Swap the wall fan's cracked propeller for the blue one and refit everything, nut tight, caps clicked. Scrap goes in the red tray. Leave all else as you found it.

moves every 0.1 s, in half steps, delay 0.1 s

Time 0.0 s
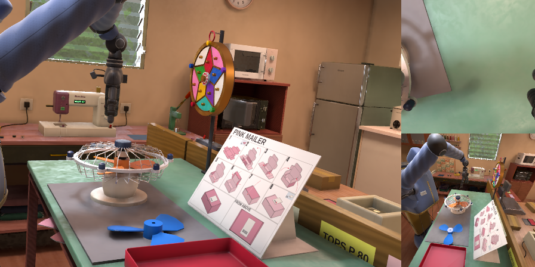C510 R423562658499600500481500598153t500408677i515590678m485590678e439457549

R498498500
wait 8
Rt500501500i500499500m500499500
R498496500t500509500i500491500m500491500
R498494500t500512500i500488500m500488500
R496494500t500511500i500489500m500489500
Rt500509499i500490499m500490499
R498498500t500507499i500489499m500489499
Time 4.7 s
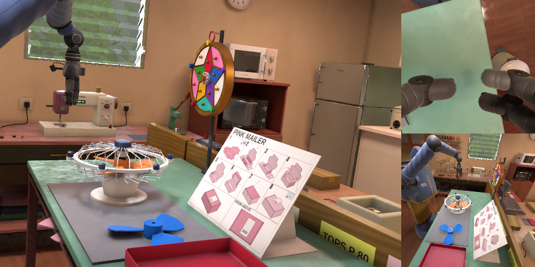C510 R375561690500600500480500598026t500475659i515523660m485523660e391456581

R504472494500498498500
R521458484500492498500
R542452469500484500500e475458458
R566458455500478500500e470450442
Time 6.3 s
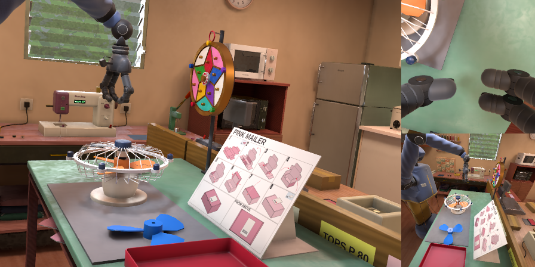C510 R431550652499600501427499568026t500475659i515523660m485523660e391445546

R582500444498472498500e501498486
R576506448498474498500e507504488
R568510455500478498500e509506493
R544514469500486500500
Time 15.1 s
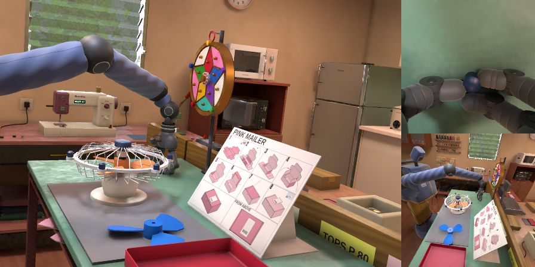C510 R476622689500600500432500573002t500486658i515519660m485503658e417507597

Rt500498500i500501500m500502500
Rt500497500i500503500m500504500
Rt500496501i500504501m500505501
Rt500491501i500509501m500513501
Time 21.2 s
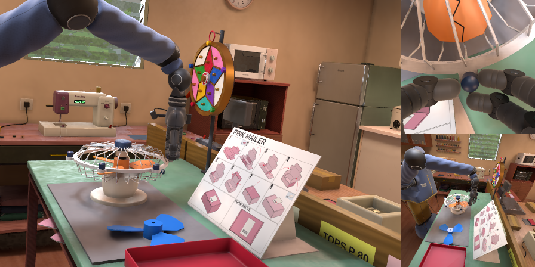C510 R487587607500600500494500600010t500482658i515519660m485510660e421478520

Rt500517489i500485492m500487492
Rt500515491i500486493m500490494
R498494502t500513493i500486494m500495498
R496480502t500512493m500499501
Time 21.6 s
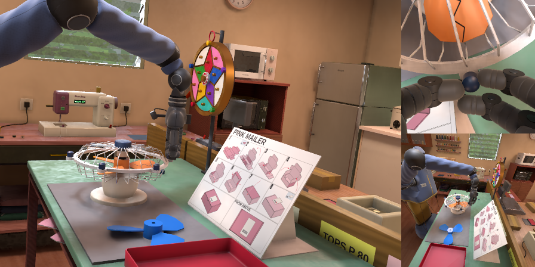C510 R487587607500600500494500600002t500485658i515519660m485499654e421478520

R496468502t500513492i500484493m500498500
R496472504t500514491i500482491m500496498
R498490502
Rt500516490i500480490m500494497
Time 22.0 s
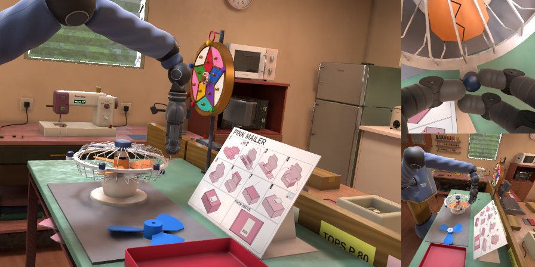C510 R486582607500600500494500600000t500486658i515519661m485499655e420476520

hold
R496494502t500515491i500481491m500496498
R496482502t500512493i500483492m500498499e496492506
R498468506500502500500t500510495i500484493m500499500e491486509
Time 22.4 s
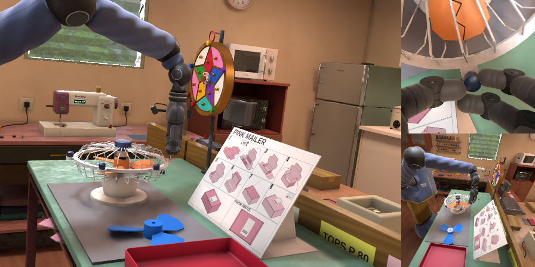C510 R486582607500600500494500600000t500487658i515520661m485499655e420476521

R501446520500504500500t500509495i500485493m500499500e490482527
R503436540500508500500t500508496i500486494m500500501e486478551
R511452571500514500500t500507496i500487494e483476589
R517476598500520500500m500501500e491496614
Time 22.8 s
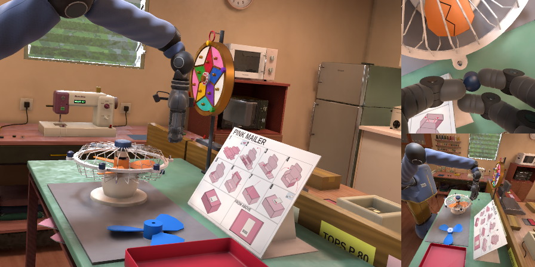C510 R488572613500600501498499600000t500486659i515519661m485499656e417471526

R520496610498522498500m500501500e505520621
R520510610498522498500t500507496e511538617
R518520606500522500500t500506496e512548613
R516532604502522500500i500488494
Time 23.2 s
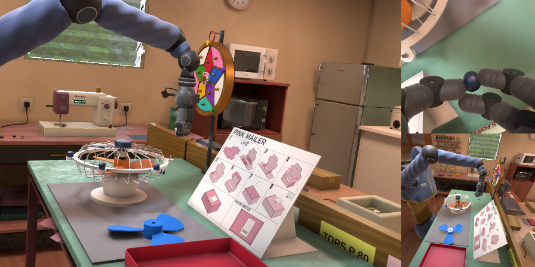C510 R492572635499600500514501599001t500486659i515519661m485500656e416472550

R515548595500518498500
R512568581500516498500
R508586559500512498500
R505600536500508498500
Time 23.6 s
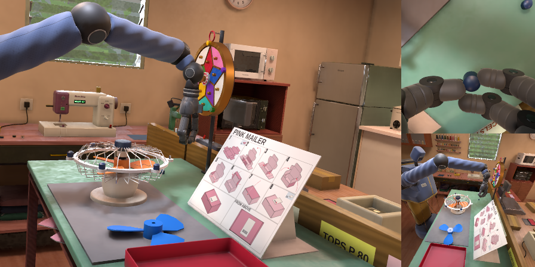C510 R496584654499600500527501596001t500486659i515519661m485500656e418485572

R503606518e528564506
R497608508
R496600500502500498500
R496592500
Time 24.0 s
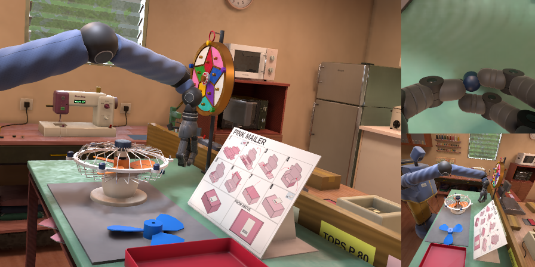C510 R497609658499600499530501596001t500486659i515519661m485500656e426501574

R498568500
R498544500
R498524500
R496516502
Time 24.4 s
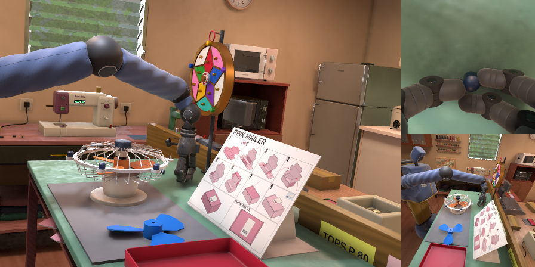C510 R497621657500600500530500596001t500486659i515519661m485500656e429508572

hold
R498502502
hold
hold
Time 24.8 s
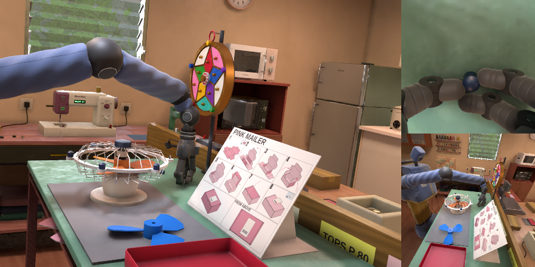C510 R497622658500600501530500596002t500485658i515519661m485500656e429508572

Rt500503499i500494498
Rt500501500i500499500
Rt500498500i500501500m500502500
Rt500497500i500503500m500503500
Rt500496500i500504500m500505500
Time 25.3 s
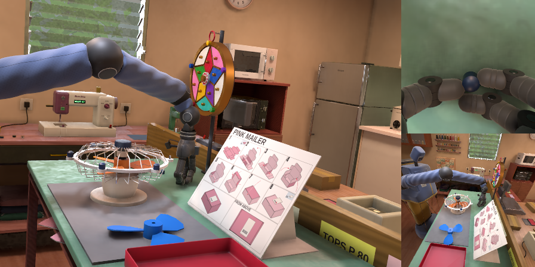C510 R497622658500600501530500596004t500484658i515519660m485501656e429509572

Rt500492500i500509500m500513501
Rt500490501i500511501m500518503
Rt500490501i500510501m500516503
Ri500508501
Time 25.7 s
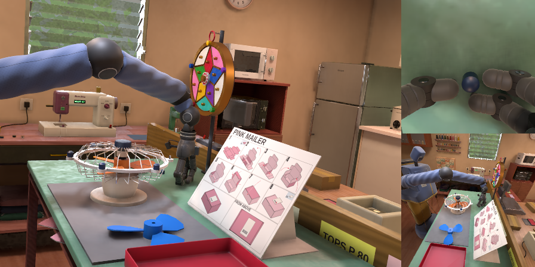C510 R497622658500600500530500596022t500477658i515526660m485515658e429509572

Rt500495501m500505501
Rt500497501
Rt500501501i500500501
Rt500504501i500496501
Rt500504500
Ri500495500
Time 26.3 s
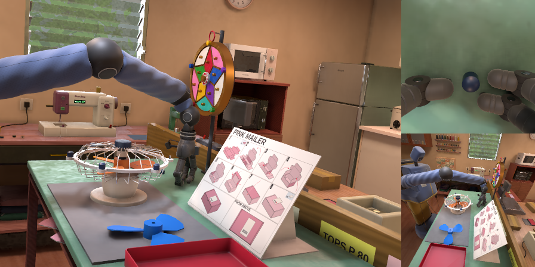C510 R497622658500600500530500596031t500473659i515530660m485522659e429508572

R498492500t500498500m500504501
R496480500t500497500
R496454500
R496424502t500499500
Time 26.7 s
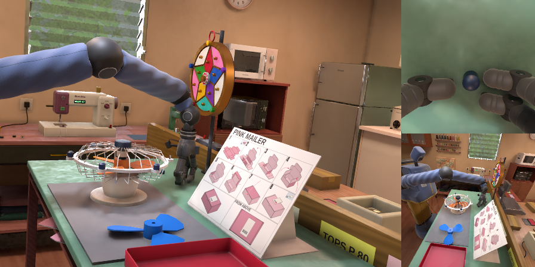C510 R497620657500600500530500596030t500473659i515525660m485525660e428506572

R498404502
R498394502i500501500
R498390500
R496388502e459442535
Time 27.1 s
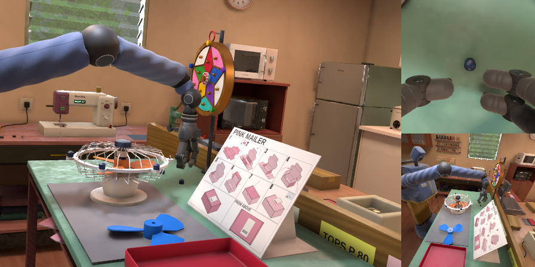C510 R497602657500600501530499596030t500473659i515525660m485525660e425498572

R498388502e451436542
R496386502e450446546
R496390498e451452542
R497392490498502500500e449452538
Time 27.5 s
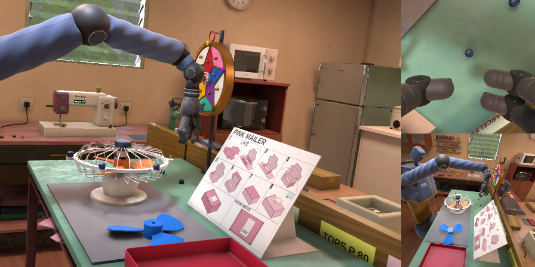C510 R497579658500600501529499596031t500473659i515526660m485525660e416484578

R494394475498506500500e456454521
R487402457500510500500e464446495
R485418435500514500500e471442462
R480436414500518502500e485446433
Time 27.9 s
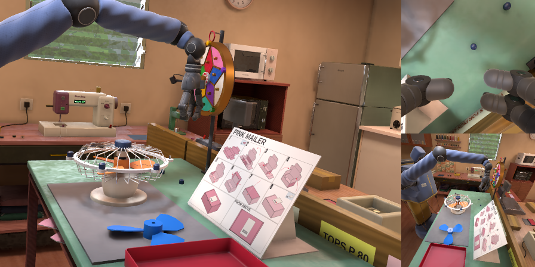C510 R496557653500600500533499594031t500473659i515526660m485525660e406471579

R479458400500522502500e501458408
R478478394500524500500e508466390
R476492394498524500500
R476496394498522502500e500478396
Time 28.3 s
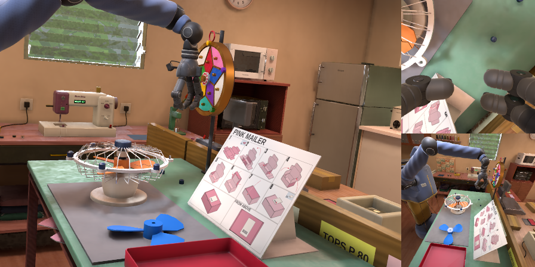C510 R491547630501600501549499587031t500473659i515526660m485525660e405458551

R476496396500522502500e489474403
R474496396500524502500e489480401
R476496394498524500500e493490401
R478498392498524500500e495496401
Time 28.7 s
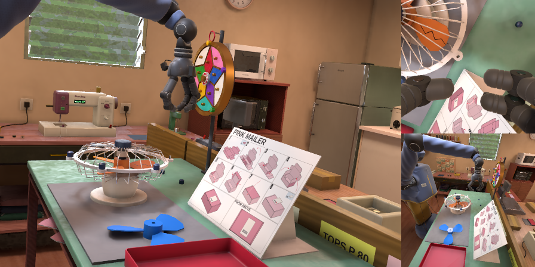C510 R486547607500600501563499577031t500473659i515526660m485525660e402453527

R478502394500522502500e493500403
R476508396500522502500e491506403
R477520400498522500500e495514407
R479540408498522500500e501524410
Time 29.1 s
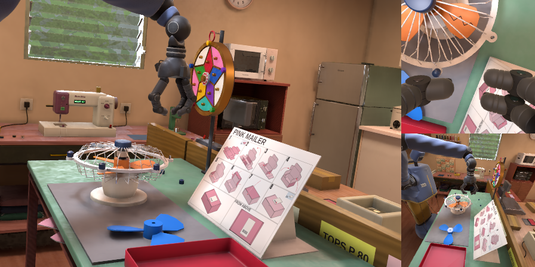C510 R482548587500600501574499567031t500473659i515526660m485525660e399453510

R482562422500518502500e510534419
R484582441500512502500e519544431
R489592461498508500500e526548450
R493592481e537560463
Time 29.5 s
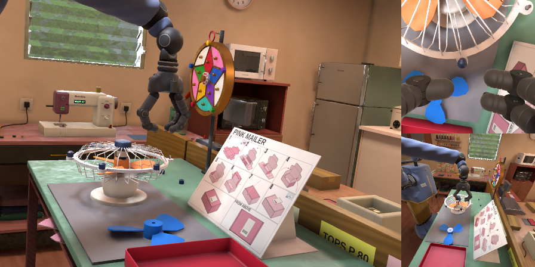C510 R479564568500600501583500556031t500473659i515526660m485525660e401461489

R496576494500502500500
R498552500
R496526502
hold
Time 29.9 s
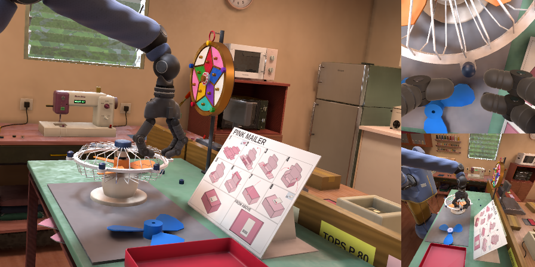C510 R478579566500600500583500555031t500473659i515526660m485525660e406469485

hold
hold
hold
R498506500t500501500m500499500
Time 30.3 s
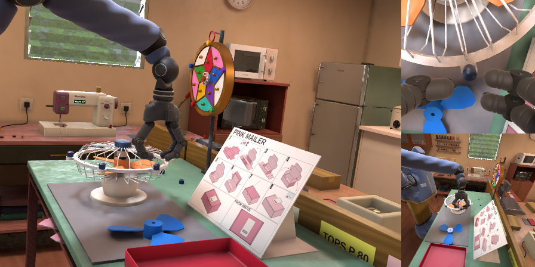C510 R478579567500600500583500555031t500473659i515526660m485525660e406470485

R498516500t500505498i500497499m500496498
R496526502t500504500i500497500m500496500
R496528502t500504499i500497499m500497499
R498522502t500508496i500493497m500493497
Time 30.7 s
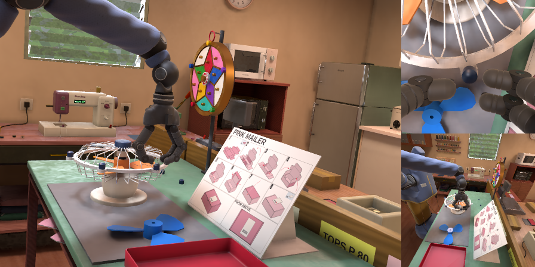C510 R478584566500600500583500555024t500476658i515524659m485522660e408472484

R498514502t500499500i500499500m500499500
Rt500503499i500496499m500495499
Rt500496503i500502502m500503502
R498496502
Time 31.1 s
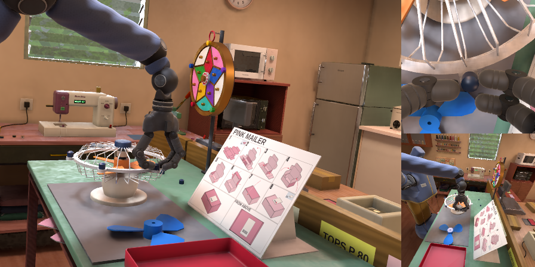C510 R478587566500600500583500555019t500479657i515521658m485519659e409474484

Rt500503502i500497502m500497502
Rt500505501i500496501m500496501
Rt500506500m500495500
Rt500505500i500495500m500494500
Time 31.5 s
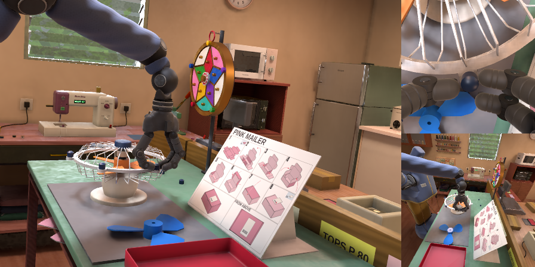C510 R478587566500600500583500555016t500481659i515519660m485518660e409474484

Rt500499500i500500499m500495500
Rm500495500
Ri500500499m500495499
Rm500495500
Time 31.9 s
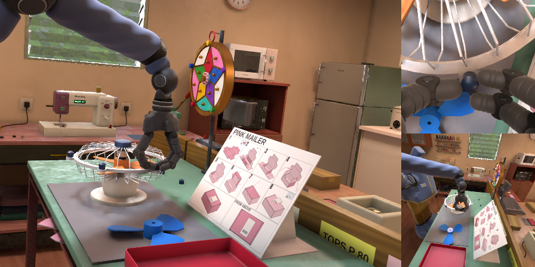C510 R478587566500600500583500555012t500482659i515519660m485512660e409474484

Rt500507497i500495498m500496498
Rt500512493i500490495m500493495
R496488502t500508496i500493497m500497497
R498472502i500493497m500498498e493486508
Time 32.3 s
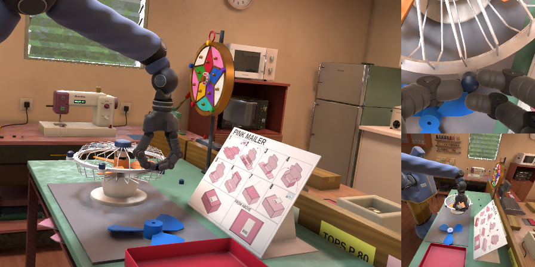C510 R478587566500600500583500555006t500484658i515518660m485507658e409474484

R498468502t500507496i500491496m500499500
Rm500498499
R498496502t500510495i500488495m500496499
hold
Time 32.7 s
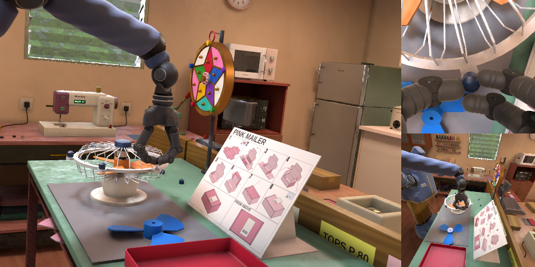C510 R478583566500600500583500555004t500485657i515518660m485503656e407471484

Rt500510495i500487494m500497499
R496490502t500509496i500488495m500499500
R496476502t500507496i500489495
R491454507t500506497i500489496m500501501
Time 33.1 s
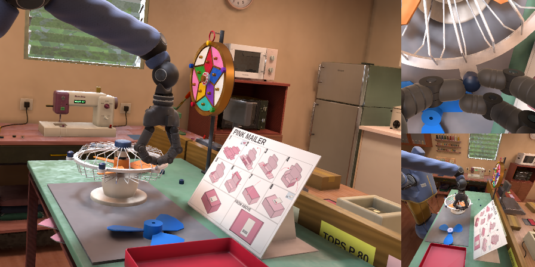C510 R478582566500600500583500555002t500486658i515519660m485501656e407471484

R483432515500496500500i500490496m500502501
R464426531498490500500t500505497e478462520
R442438554498486500500i500489495e478462526
R427460569500482500500m500501501e486472527
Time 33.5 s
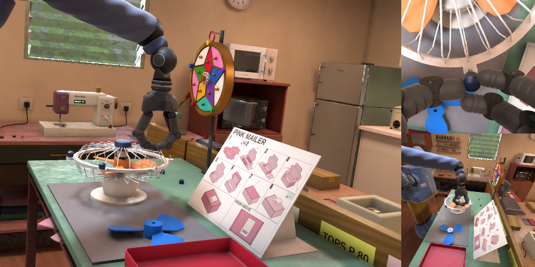C510 R473569571500600500581500559003t500486658i515519661m485503657e402463488

R420482574500480502500e494482526
R418496576500478502500t500506497e500488528
R418504576500478500500e504494528
R418506576500480500500e506494531
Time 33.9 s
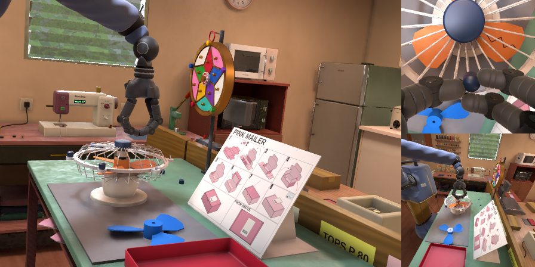C510 R457566587500600500571500570003t500486658i515519661m485503657e400458494

R418506576502480502500e507494535
R416508578502478502500e507496539
R416508576502478502500e509498541
R418508576502478502500e509496545
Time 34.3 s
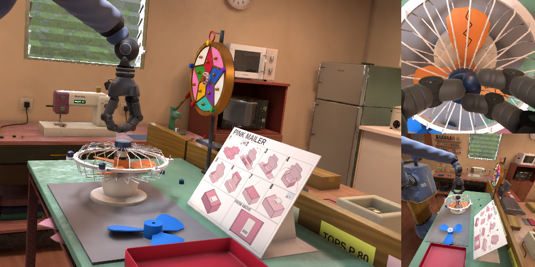C510 R440567603501600500559500581003t500486658i515519661m485503657e401456503

R418506576500480500500
R418506578500480500500
R416506578502478502500e506498555
R418508576502478502500e504496556
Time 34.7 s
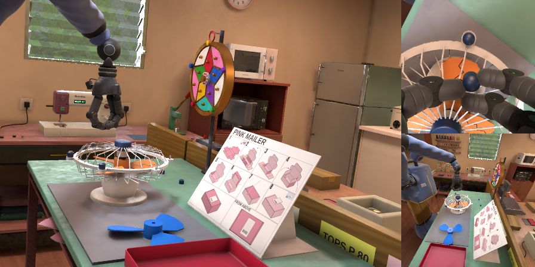C510 R425569617501600499548500588003t500486658i515519661m485503657e401454512

R418506576502478502500e501496562
R416506576502480502500e501498566
R418508576502480500500
R418510576500480500500
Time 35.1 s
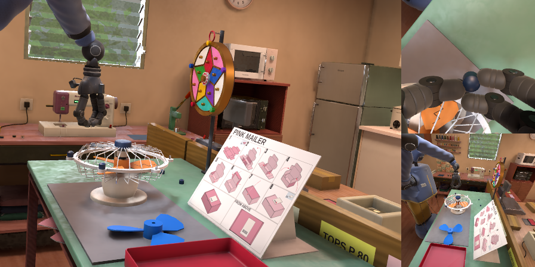C510 R408571633500600500533500594003t500486658i515519661m485503657e401452526

R418516574500478502500e498504578
R422530572502480502500t500505498e502510578
R429546567502482500500e508518579
R440564556502484500500e516532577
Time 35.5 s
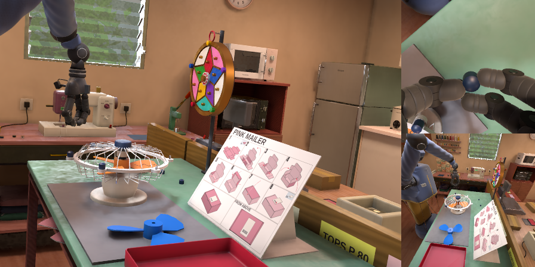C510 R389576650500600500517500598003t500485658i515519661m485503657e400453549

R453584545502488502500e525544570
R470598528502492502500e534554561
R485604513e538558549
R494606504e541562541
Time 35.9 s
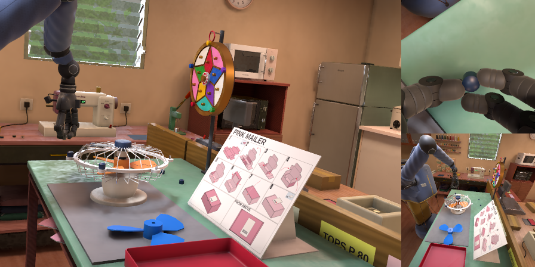C510 R381592658500600499510501600003t500485659i515518661m485503657e404460560

R498604500e539566539
R496592500e534560535
R496570500
R498546500
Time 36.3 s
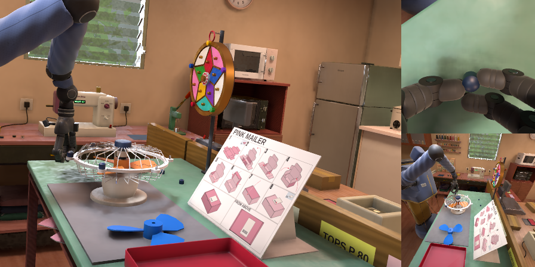C510 R380614659499600500509500600003t500485659i515518661m485503657e411472569

R498528502
R498514502t500503499i500494497
Rt500501500i500499500
Rt500498500i500501500m500502500
